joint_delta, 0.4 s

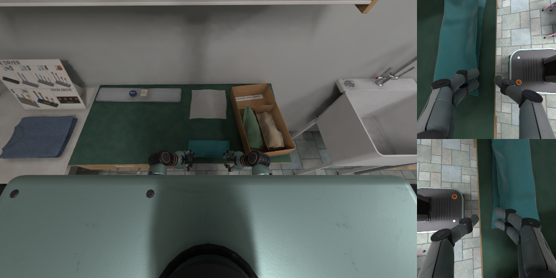R joints -25 -6 106 25 -70 -13, 320 -100 30, 22 47 -85, 97 0 25, 27, tips 0 -23 146, 12 21 147, -12 21 147. L joints -25 -7 106 24 -70 -13, 323 96 29, 22 -47 -86, -97 0 -25, 26, tips 0 22 145, 12 -21 146, -12 -21 147. Torso joints 881. Base. Head 0 66. Camera 111 0 799, 41 0 -91, 0 -100 0

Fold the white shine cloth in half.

R466489576487457512501t500500500i500500500m500500500 L465486577486457509500t500500500i500500500m500499500 B500500500
